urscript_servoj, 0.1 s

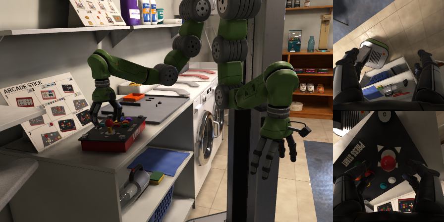R joints -15 18 16 80 117 151 109, 534 -71 105, 0 0 -100, 92 40 0, 77, tips 19 -48 147, 18 46 147, -18 43 147, -18 -43 147. L joints 89 -21 13 125 106 164 -140, 86 439 75, 0 0 -100, 92 39 0, 126, tips 18 74 147, 18 -74 147, -18 -74 147, -18 74 147. Torso joints 818. Base. Camera 568 1067 477, -24 -93 -29, -96 27 -5
servoj([-0.2701, 0.3140, 0.2860, 1.3898, 2.0482, 2.6367, 1.9092]) # right
rq_move(99) # right
set_thumb([0.019, -0.048, 0.147]) # right
set_index([0.018, 0.046, 0.147]) # right
set_middle([-0.018, 0.043, 0.147]) # right
set_ring([-0.018, -0.043, 0.147]) # right
servoj([1.5530, -0.3590, 0.2295, 2.1891, 1.8490, 2.8585, -2.4501]) # left
rq_move(0) # left
set_thumb([0.018, 0.074, 0.147]) # left
set_index([0.018, -0.074, 0.147]) # left
set_middle([-0.018, -0.074, 0.147]) # left
set_ring([-0.018, 0.074, 0.147]) # left
set_torso([0.818])
set_base([0.000, 0.000, 0.0000])

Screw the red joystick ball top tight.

rq_move(93) # right
set_thumb([0.018, -0.048, 0.147]) # right
set_index([0.018, 0.049, 0.147]) # right
set_middle([-0.018, 0.047, 0.146]) # right
set_ring([-0.018, -0.047, 0.147]) # right
set_base([0.000, 0.000, -0.0001])
